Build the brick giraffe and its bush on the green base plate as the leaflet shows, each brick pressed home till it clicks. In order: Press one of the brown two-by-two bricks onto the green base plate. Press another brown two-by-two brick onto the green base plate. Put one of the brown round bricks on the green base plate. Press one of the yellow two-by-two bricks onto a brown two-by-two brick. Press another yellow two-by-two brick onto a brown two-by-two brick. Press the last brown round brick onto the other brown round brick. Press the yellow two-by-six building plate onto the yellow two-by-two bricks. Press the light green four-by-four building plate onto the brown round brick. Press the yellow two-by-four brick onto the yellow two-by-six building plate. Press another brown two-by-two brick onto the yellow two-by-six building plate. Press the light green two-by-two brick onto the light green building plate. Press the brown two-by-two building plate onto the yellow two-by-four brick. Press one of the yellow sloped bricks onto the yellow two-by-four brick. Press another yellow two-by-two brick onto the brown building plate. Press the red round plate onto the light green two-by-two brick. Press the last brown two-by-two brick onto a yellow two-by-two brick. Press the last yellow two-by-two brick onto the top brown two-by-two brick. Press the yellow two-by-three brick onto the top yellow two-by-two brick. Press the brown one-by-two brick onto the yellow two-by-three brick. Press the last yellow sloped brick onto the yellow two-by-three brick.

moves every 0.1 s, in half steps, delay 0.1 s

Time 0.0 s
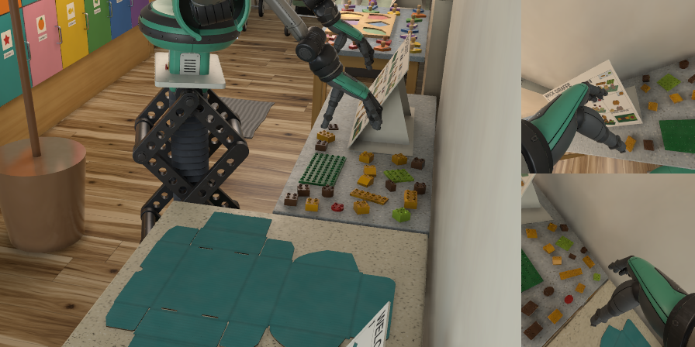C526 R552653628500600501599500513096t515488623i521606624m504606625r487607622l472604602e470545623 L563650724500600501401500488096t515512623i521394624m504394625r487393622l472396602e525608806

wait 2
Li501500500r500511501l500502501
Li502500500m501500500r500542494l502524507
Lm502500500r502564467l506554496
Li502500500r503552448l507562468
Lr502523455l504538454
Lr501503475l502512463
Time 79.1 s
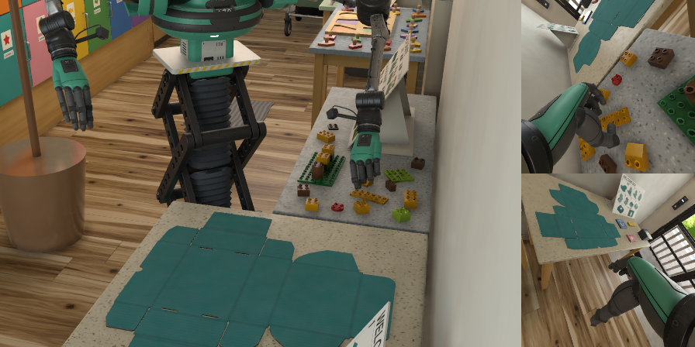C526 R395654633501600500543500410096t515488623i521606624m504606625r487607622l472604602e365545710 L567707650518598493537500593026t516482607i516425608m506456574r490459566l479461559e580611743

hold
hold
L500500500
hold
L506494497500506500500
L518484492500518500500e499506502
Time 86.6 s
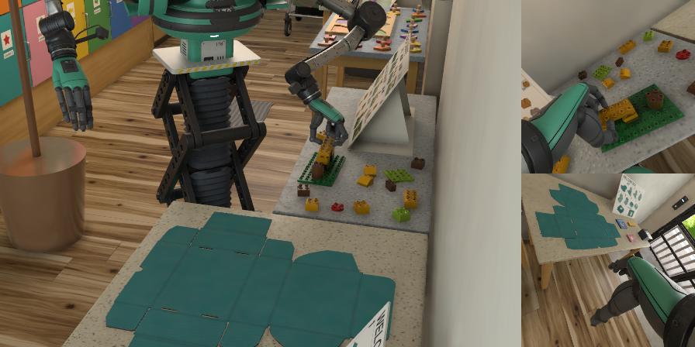C526 R395653633501600500543500410096t515488623i521606624m504606625r487607622l472604602e365545710 L548701698495598479405501532016t517475607i517433608m506455563r490457556l478458551e581629774

L499514497496500502500t500497498i501506498
L499512497
hold
Lt499496498i501507497
Lt500495498i502508497
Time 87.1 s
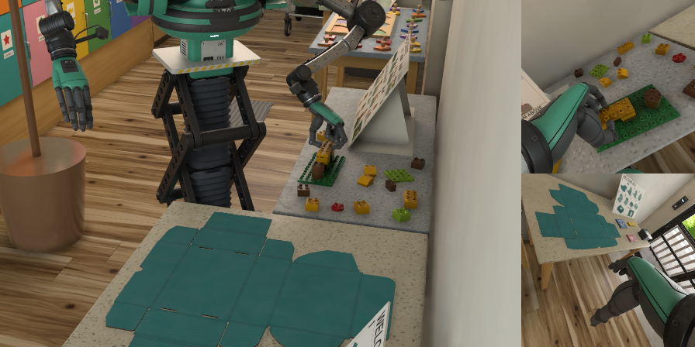C526 R395654633501600500543500410096t515488623i521606624m504606625r487607622l472604602e365545710 L547703697493597476405501532016t517475607i517433608m506455563r490457556l478458551e581629777

Lt500494497i502509496
Lt500496499i501506498
L500500500t499499500i499501500
L500498500t499501500i499499500
L502498501t499502500i499498500
L502494501t500503500i500497500
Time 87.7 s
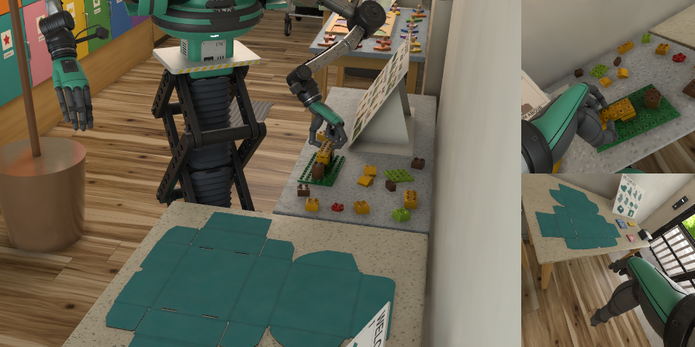C526 R395654633501600500543500410096t515488623i521606624m504606625r487607622l472604602e365545710 L547703697493597476405501532016t517475607i517432608m506455563r490457556l478458551e581629777

L499482502t500505500i500494500m500501503r500501502l500501501
L497478494504500498500t500503500m500501507r500503503l501503503
L492488477516500495500m500502507r500502506l501502505e495510456
L488500464527498492500i499499500m500500506r500501504l500501503e484522427
L487502458533498491500m500500505r500500503l500500502
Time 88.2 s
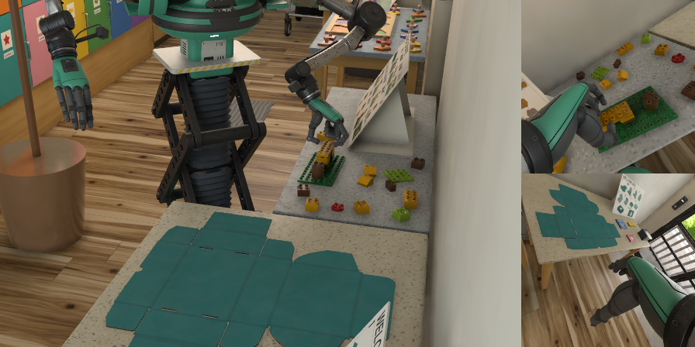C526 R395653634501600500543499410096t515488623i521606624m504606625r487607622l472604602e365545710 L546700695495598483405501532023t516480607i517426608m506457570r490460561l479461555e581629773

L488498464530500492500r500500502l500500502
L492498482r500500502
Lr500500502
Lr500500502l500500502
L502500501500500500500r500500502
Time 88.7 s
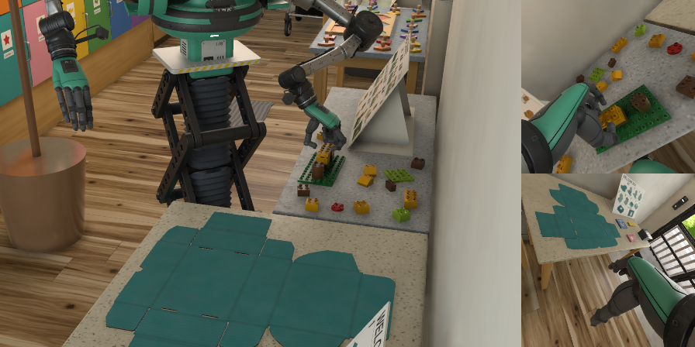C526 R395653633501600500543500410096t515488623i521606624m504606625r487607622l472604602e365545710 L544700689500600500405500531023t516480607i516426608m506457574r490460564l478461557e577633760

Lt501495500i501505500
Lt501489500i501510500l501500501
Lt501488500i502512500
Li501512500
Li500505500
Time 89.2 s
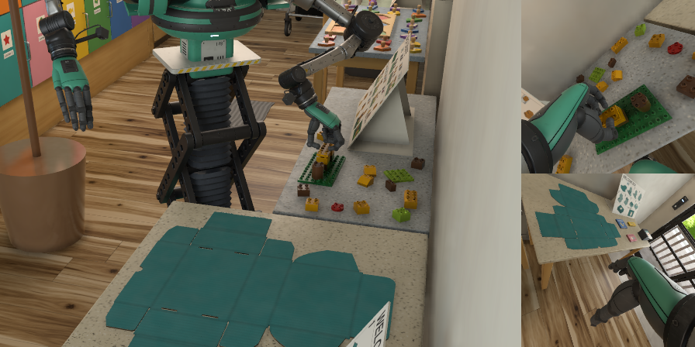C526 R395654633501600500543500410096t515488623i521606624m504606625r487607622l472604602e365545710 L545700689500600500405500531010t517471607i517435608m506457574r490460566l479461559e577633760

Lt500497500i500505500
Lt500497500i500501500
Lt500503498i501506498l500500499
Lt500504499i500501499l500500501
Lt500499500l500500501
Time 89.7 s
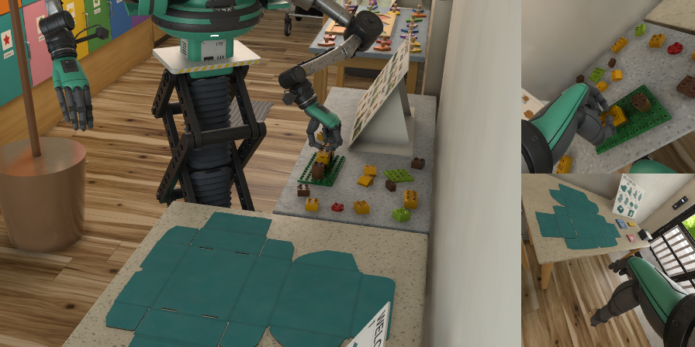C526 R395653633501600500543500410096t515488623i521606624m504606625r487607622l472604602e365545710 L545700689500600500405500531001t518467606i519443607m506457574r490460566l479461559e577633760

Lt501494498i501504498m500500499r500500499l500500499
Lt501489495i502509495m500500497r500500497l500500497
Lt500501500i500499501m500500501r500500501l500500499
Lt499501502l500500501
L500502500t499502502r500500502
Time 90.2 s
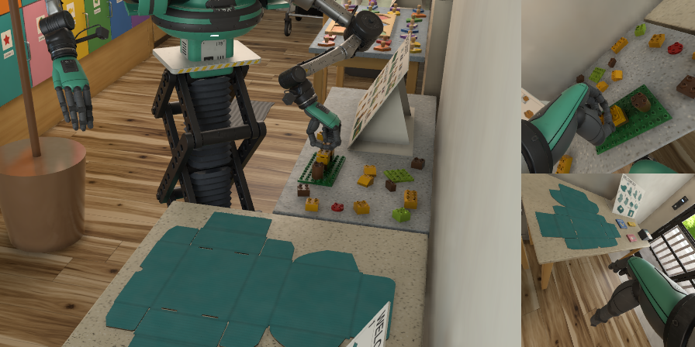C526 R395653633501600500543500410096t515488623i521606624m504606625r487607622l472604602e365545710 L545700689500600500405500531000t518461603i520448605m506457572r490460564l479461558e577633760

L500508500t499500501
L498516499
L500522500t500500501
L499524502
L498526503
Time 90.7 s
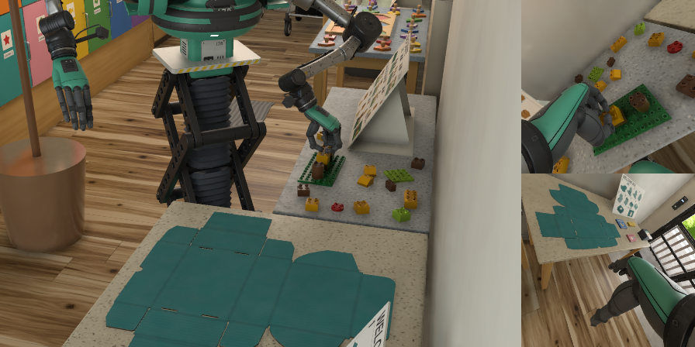C526 R395653634501600500543499410096t515488623i521606624m504606625r487607622l472604602e365545710 L545702689500600499405500531000t517463605i519444606m506457575r490460566l479461559e576634760

L498528503t501501501
Lt501498500i500502500m500500498r500500498l500500499
L501524503t501496499i500505499m500500497r500500497l501500497
L499516502t502493498i501507498m500500497
L498502503m500500497r500500497l501499497
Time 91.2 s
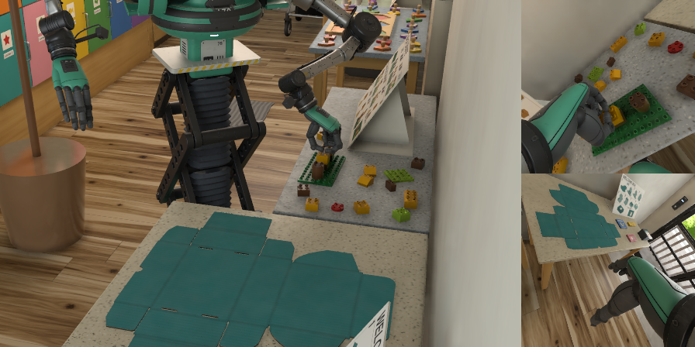C526 R395654634501600500543499410096t515488623i521606624m504606625r487607622l472604602e365545710 L545703689500600499405501531000t517460603i519446603m506457572r490460564l479461558e576634760

L495484504t501497500i500503502m500500497r500500497l501500498
L501476514t500504503i499496504m500500502r500500502l500500502
L512482539r499499504l500501503
L520494562m500500504e524474548
L515500550r500500502l500500502
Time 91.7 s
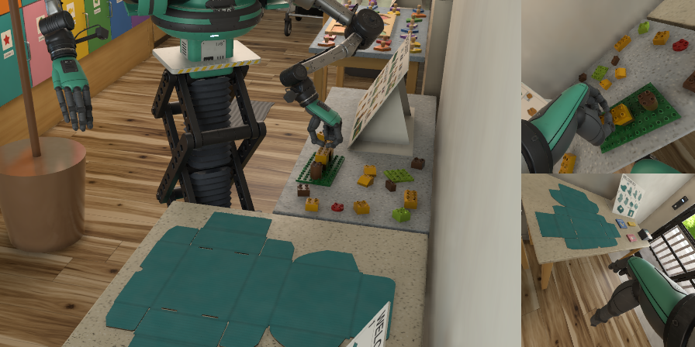C526 R395654633501600500543500410096t515488623i521606624m504606625r487607622l472604602e365545710 L546700695500600500405500531000t518462605i519444607m506457573r490460565l479461558e578633763

L507500520
hold
hold
L507508520
L513518537
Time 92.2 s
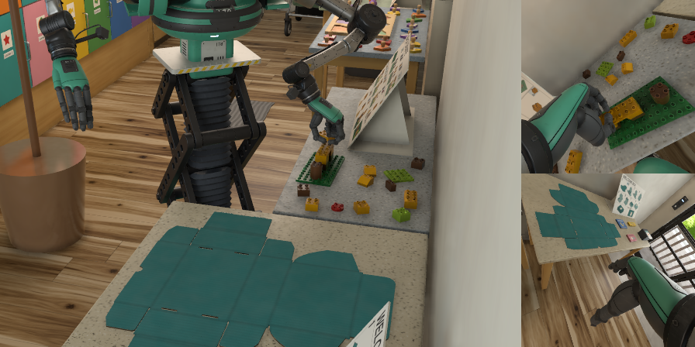C526 R395654633501600500543500410096t515488623i521606624m504606625r487607622l472604602e365545710 L548700699500600500405500531000t518463606i519443607m506457574r490460566l479461559e580630768

L512522532
L504524514
L500528504503500499500t499502502
L498526503i499498503
L498526503t499503504
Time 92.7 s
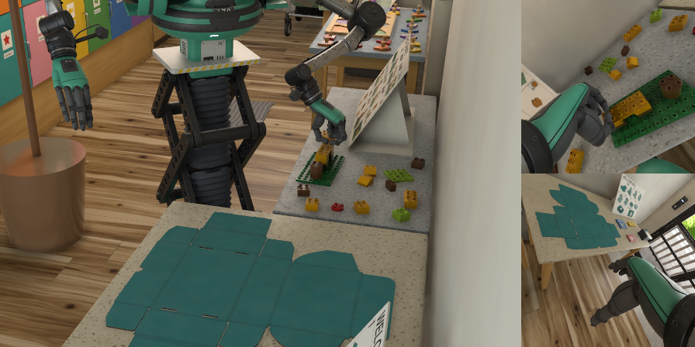C526 R395653634501600500543499410096t515488623i521606624m504606625r487607622l472604602e365545710 L550703704501600499405501531000t518461604i519445605m506457574r490460566l479461559e581629773

Li499497505
L500516504t499504505i499496506
L498506503
L498494503t498505505i498495506
L498480503
L501462503i498496504
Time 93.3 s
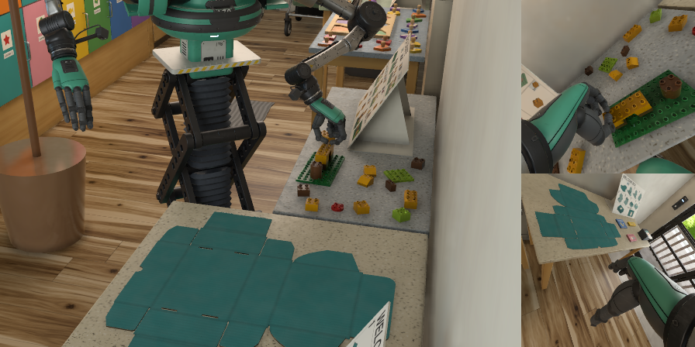C526 R395654633501600500543500410096t515488623i521606624m504606625r487607622l472604602e365545710 L550702704500600500405500531000t517463607i519444608m506457574r490460566l479461559e581629773

L500450500t501499498i500500499
L500466500t501498497i501502497
L500488500i501503497
Li500502498
Lt500499500i500501499
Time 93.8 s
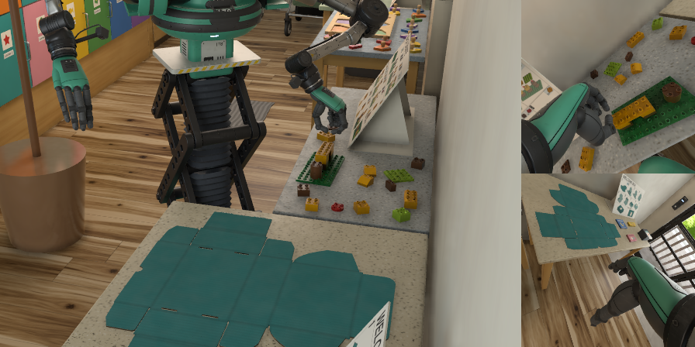C526 R395653633501600500543500410096t515488623i521606624m504606625r487607622l472604602e365545710 L550694704500600500405500531000t517464606i518442609m506457574r490460566l479461559e582626774

L503500499t500503500i499496499
L520500489500496500500t500509500i499491500
L542502475500490500500t499513501i498486500e505488491
L565504463500482500500t499517501i498484500
L581504454500474500500t498516504i498485504
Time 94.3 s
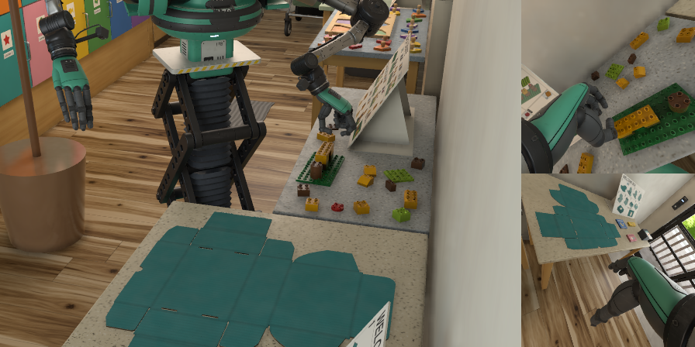C526 R395653633501600500543500410096t515488623i521606624m504606625r487607622l472604602e365545710 L556694701500600500404500527015t517474607i517432608m506457574r490460566l479461559e583625773

L590504450500468500500
L593504449500464500500i499495503
L593504449500462500500
L589502449498464499500e492504457
L582502452498470499500e492500457
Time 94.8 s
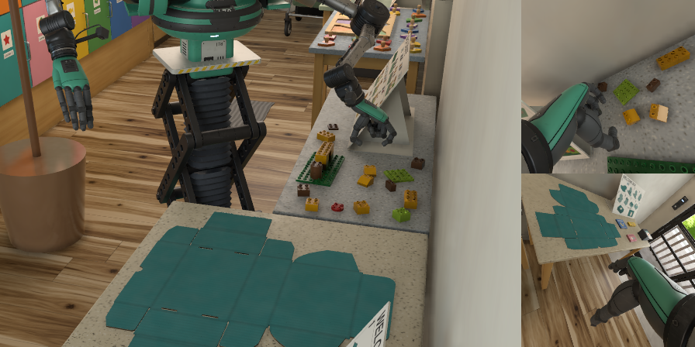C526 R395653633501600500543500410096t515488623i521606624m504606625r487607622l472604602e365545710 L580696688500600501400500495034t515487611i515419612m506457574r490460566l479461559e582626766

L574502459498478499500
L557502468498484499500
L540502479498490499500
L520502489
hold
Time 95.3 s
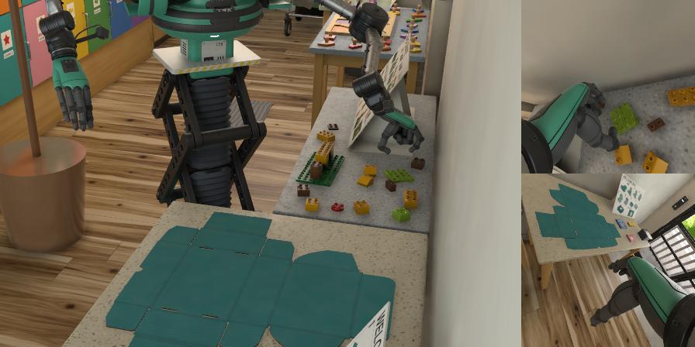C526 R395653633501600500543500410096t515488623i521606624m504606625r487607622l472604602e365545710 L596697679499600500402499479035t515487611i515419612m506457574r490460566l479461559e579626756

L500498500501500498500
hold
hold
L500502500
R500510500e507506495 L500512500e488542509
R500526500e514518492 L500528500e473590515
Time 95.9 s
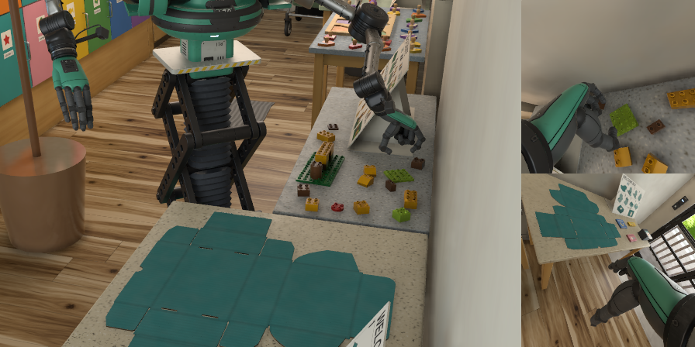C526 R395653633501600500543500410096t515488623i521606624m504606625r487607622l472604602e365545710 L596697679500600500402500479035t515487611i515419612m506457574r490460566l479461559e579626756

R500538500e516530493 L499542502e463616516
R501534498e514528496 L503534499e458612513
R501518498e512516500 L503516499498500499500e451592509
R500502500e507502499 L502502501e459558504
Re503496499 Le477522501
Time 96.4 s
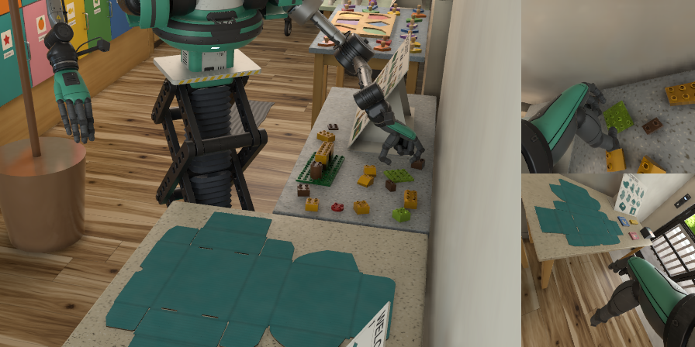C526 R395661633501600500543500410096t515488623i521606624m504606625r487607622l472604602e369551709 L596704678499600500402499479035t515487611i515419612m506457574r490460566l479461559e570652759

hold
hold
hold
L499520506
L499536511
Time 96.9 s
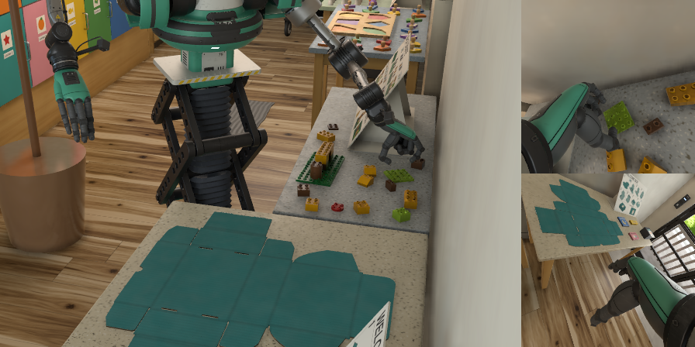C526 R395661633501600500543500410096t515488623i521606624m504606625r487607622l472604602e369550708 L596704679500600500402500479035t515487611i515419612m506457574r490460566l479461559e567655759

L500540509501500498500
L500534504
L499526502
L500520500
L500512500
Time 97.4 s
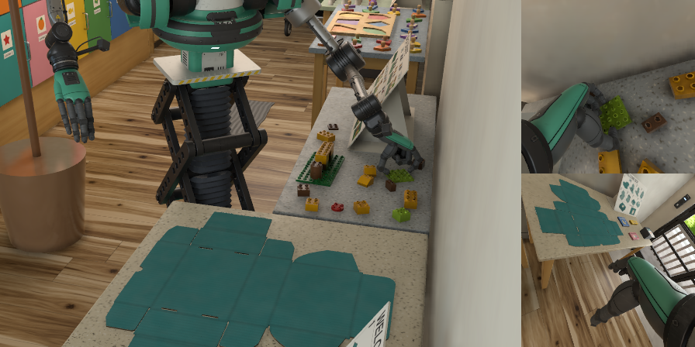C526 R395661633501600500543500410096t515488623i521606624m504606625r487607622l472604602e369550708 L596713680501600500402501479035t515487611i515419612m506457574r490460566l479461559e565657760

Lt501500501
hold
Lt501501502
Lt502497497
Lt502492497
Lt501493499i500502500
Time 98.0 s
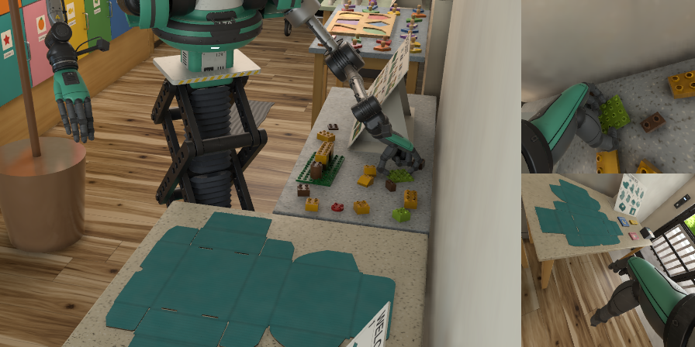C526 R395661633501600500543500410096t515488623i521606624m504606625r487607622l472604602e369550708 L596713680500600500402500479035t515487610i515418612m506457574r490460566l479461559e565657760

Lt500496501i501506499m500500499r500500499l500500499
Li501508498m500500497r500500497l500500498
Lt499496500i501509498l500500497
Lt499495499i501509497m500500497r500500497
Lt499494499i501510497m500500497r500500497l501499497
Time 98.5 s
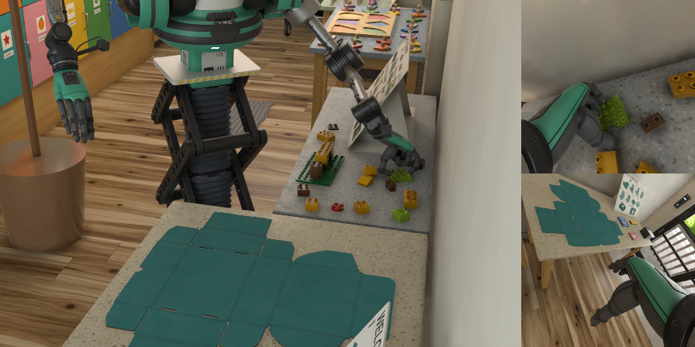C526 R395661633501600500543500410096t515488623i521606624m504606625r487607622l472604602e369550708 L596714680501600500402501479032t516484609i515418611m506457572r490460564l479461558e565657760

hold
L497500501t499492499i501511497m500500497r500500497l501499498
L497478501t500491499i502512497m500500497r500500497l500500498
L490454501500502500500
L461440496500510500500t500489498m500500497r499499498l500500498
L428442494500518500500
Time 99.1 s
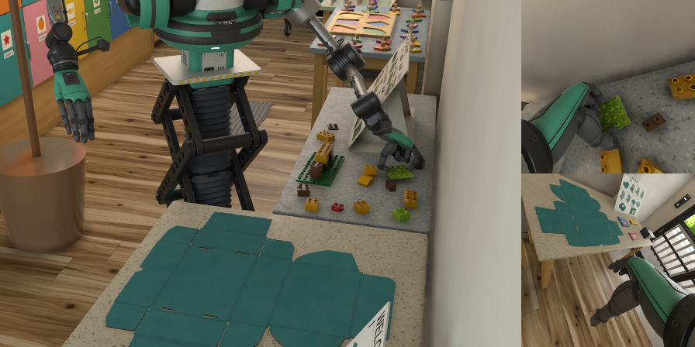C526 R395661633501600500543500410096t515488623i521606624m504606625r487607622l472604602e369550708 L595709680500600500402500479032t516485609i515419611m506457566r491460559l479460553e565656761

L404454491500526500500e501502507
L393466490500530500500m500499498r500499498l500499499e495504504
L390474491500532500500e491508500
L390476491499534502500
L390478491499534502500
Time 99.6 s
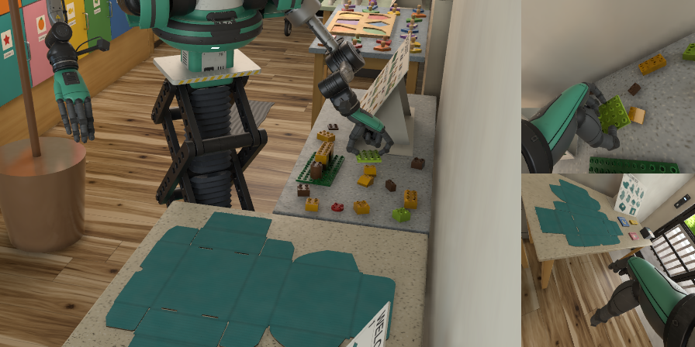C526 R395661633501600500543500410096t515488623i521606624m504606625r487607622l472604602e369550708 L571698678501600499400501502033t516485609i515419611m506456563r490459557l478459552e565657762

L391478489499532502500m500499500r500498499l500499499
L398486490500526500500
L411494491500520500500e478510474
L439510493499514502500
L465522496501508503500
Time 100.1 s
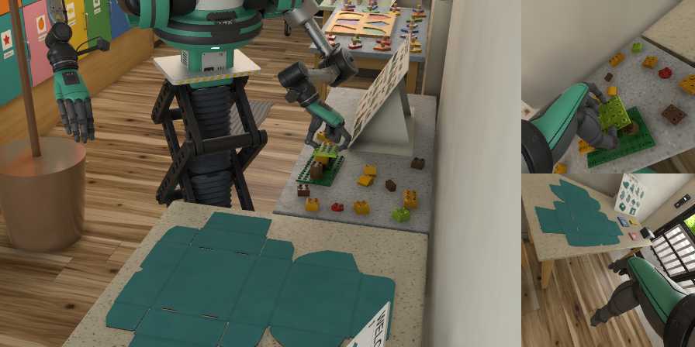C526 R395661633501600500543500410096t515488623i521606624m504606625r487607622l472604602e369550708 L543693675500600498404501528033t516485609i515419611m506455563r490457556l478458550e559661757

L487518499
hold
hold
hold
L503510499
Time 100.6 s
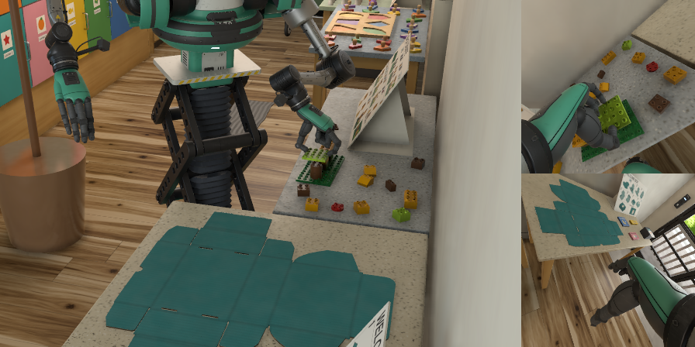C526 R395661633501600500543500410096t515488623i521606624m504606625r487607622l472604602e369550708 L538696675499600499405500532033t516485609i515419611m506455563r490457556l478458550e557662757

L503520499501498503500
L503522499
L503516499
L500514500
L500512500
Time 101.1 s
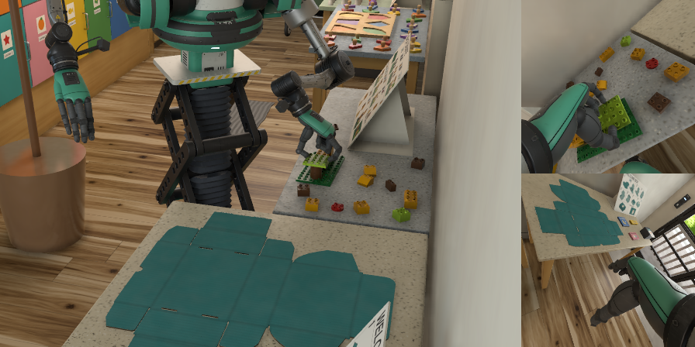C526 R395661633501600500543500410096t515488623i521606624m504606625r487607622l472604602e369550708 L539701675498600499405499531033t516485609i515419611m506455563r490457556l478458550e557663758

hold
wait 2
L499500502
L499496502
hold
L499498502501498498500
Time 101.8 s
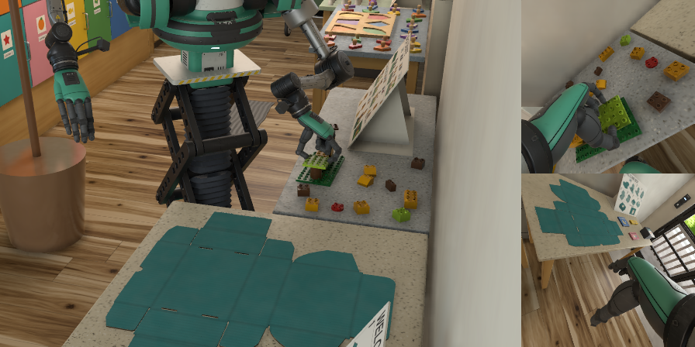C526 R395661633501600500543500410096t515488623i521606624m504606625r487607622l472604602e369550708 L539701675498600499405499531033t516485609i515419611m506455563r490457556l478458550e557663758

L499502502
L500504500
L500506500
L500506500
L500506500
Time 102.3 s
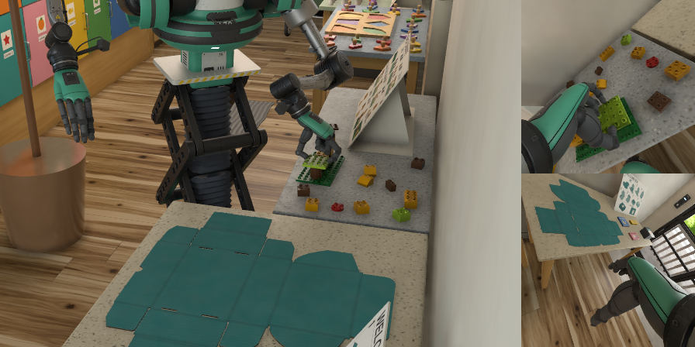C526 R395661633501600500543500410096t515488623i521606624m504606625r487607622l472604602e369550708 L539701675499600499405499530033t516485609i515419611m506455563r490457556l478458550e556663758

hold
L500506500500500500500
hold
Lt501492499i501509499
L502504501t500497500i500503500
L502502501t500501501i500500501
Lt500502502i500498502
L500500500i500498503
L500496500501504498500
L499492502502506497500t500501502i500500501
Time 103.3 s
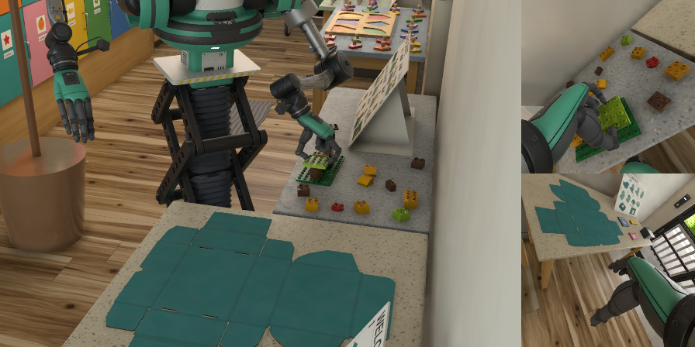C526 R395661633501600500543500410096t515488623i521606624m504606625r487607622l472604602e369550708 L539702675499600499405499530035t515486609i515418612m506455563r490457556l478458550e556663758

hold
Lt499501501i500501499m500501504r500502504l500502503
Lm500501506l500501503
Lt500501500m500500506r500502507l501502506
Lt501497496i500503496m500501508r500501508l501502507
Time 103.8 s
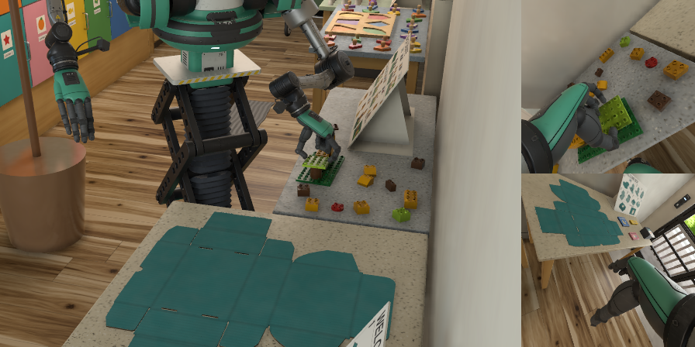C526 R395661633501600500543500410096t515488623i521606624m504606625r487607622l472604602e369550708 L539701675500600500405500532036t515488612i515418613m506456566r490459558l478459553e557663757

Lt501492495i501508495r500501506
Lt502489495i502512495l500500503
Lt500501501i502510498
Lt499506503i501510500
Li501511500
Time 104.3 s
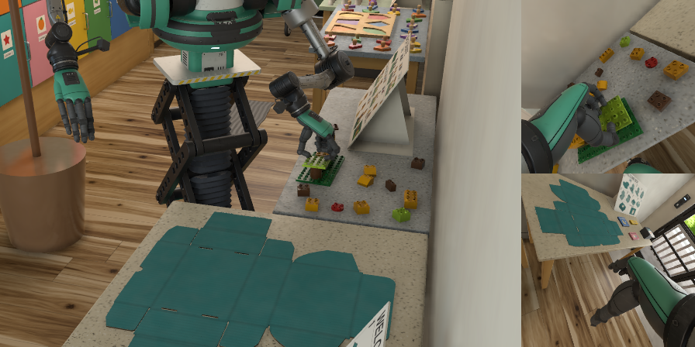C526 R395661633501600500543500410096t515488623i521606624m504606625r487607622l472604602e369550708 L539701675500600500405500532022t516480607i517429608m506457574r490460566l478461560e557663757

Lt500502499i501507500
Lt501493496i501502498m500500499r500500499l500500499
Lt501485494i501506496m500500497r500500497l501500497
Lt502480494i502511493
Lt501497500i500503502m500500501r500500501l500500501
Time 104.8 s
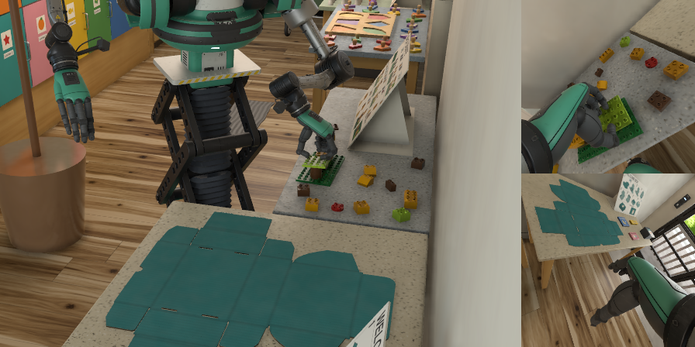C526 R395661633501600500543500410096t515488623i521606624m504606625r487607622l472604602e369550708 L539701675500600500405500532016t516479606i518439606m506457573r490460565l479461558e557663757

Lt501498502i499500504
Lt501496503
Lt501491501i500499501
Lt500496498i501506497m500500499r500500499l501500499
Lt500500499i500499500m500500501r500500501l501500500
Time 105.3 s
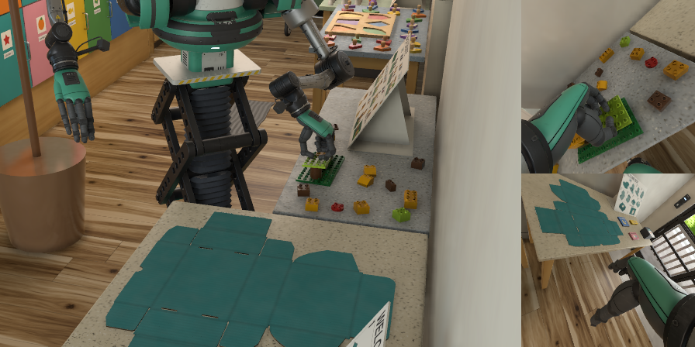C526 R395661633501600500543500410096t515488623i521606624m504606625r487607622l472604602e369550708 L539701675500600500405500532002t518467607i518443608m506457574r490460566l478461559e557663757

Lt500500499i500501500
Lt501495498i501503499m500499499r500499499l500500499
Lt500499501i500499501m500499500r499500500l500500501
L500506500t499499501
L500514500r500500501l500500501
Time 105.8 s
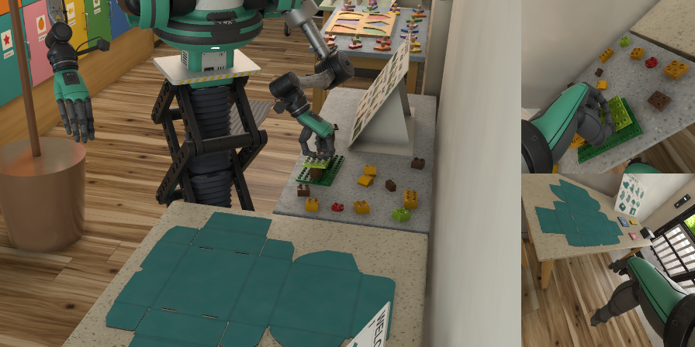C526 R395661633501600500543500410096t515488623i521606624m504606625r487607622l472604602e369550708 L539701675500600500405500532000t518463605i519446607m507456573r490460565l479461559e557663757

L500520500
L500526500i499498501
L502530501
L499530502t501500502
Lt501500501i500499502r500500499
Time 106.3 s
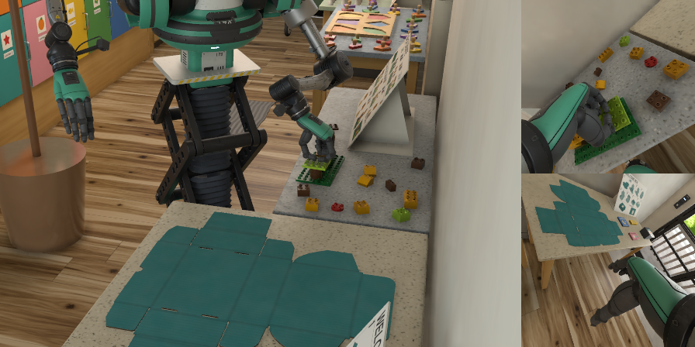C526 R395661634501600500543500410096t515488623i521606624m504606625r487607622l472604602e369550708 L539703675501600499405501532000t517463605i519445606m507456574r490460566l479461560e556663758

Lt501498500i500502501m500500498r500500498l500500498
L501520503t502495499i501504500m500500497r500500497
L499510502t502494499i501505500m500500497r500500497l501500497
L496494502m500500497r500500497e506494494
L496476502t499504503i498495505m500501503r500500502l500500502
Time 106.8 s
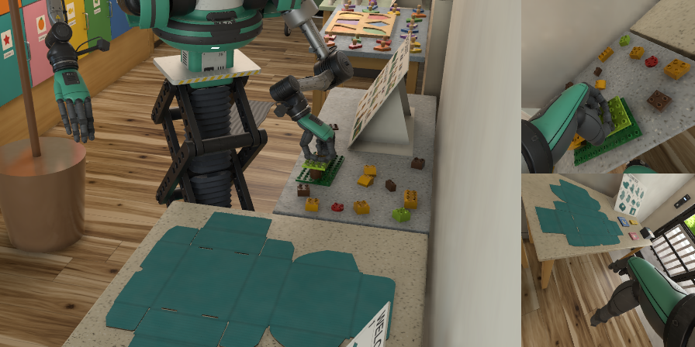C526 R395661633501600500543500410096t515488623i521606624m504606625r487607622l472604602e369551708 L539703675501600499405501532000t518459603i520447603m507456571r490460564l479461558e556663758

L499458502r500500502l500500502
L500450500i499496502
L500466500t500502501r500500502l500500501
hold
Lr500500501
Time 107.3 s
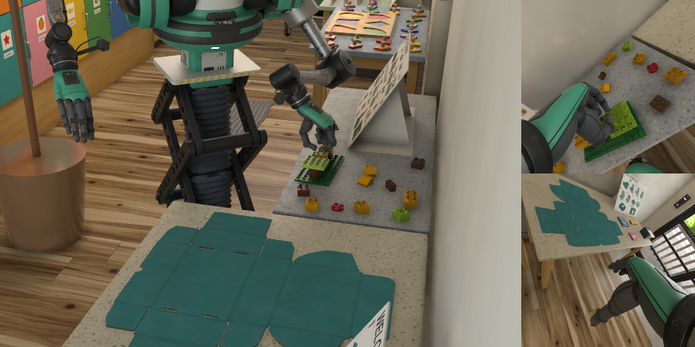C526 R395661633501600500543500410096t515488623i521606624m504606625r487607622l472604602e369550708 L539695675500600500405501532000t517463606i519443608m507457574r490460565l479461559e558661756

hold
Lt500502503i499497504
Lt500511512i497486514
Lt500527518i496468518
Lt500538515i497462512
Lt500536505i500469502
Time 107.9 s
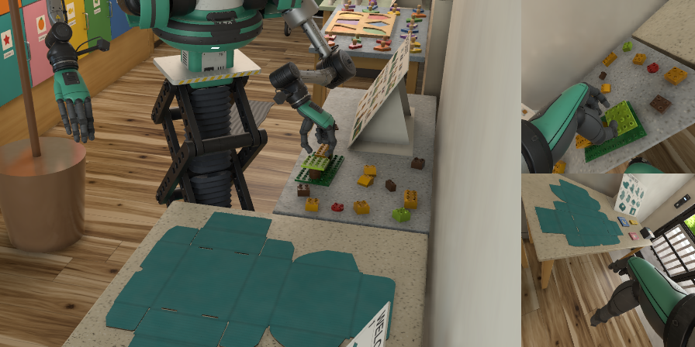C526 R395661633501600500543500410096t515488623i521606624m504606625r487607622l472604602e369550708 L539694675500600500405500532028t518481622i515419625m507457574r490460566l479461559e558661756

Lt498522499i501482497
Lt498511497
hold
hold
hold
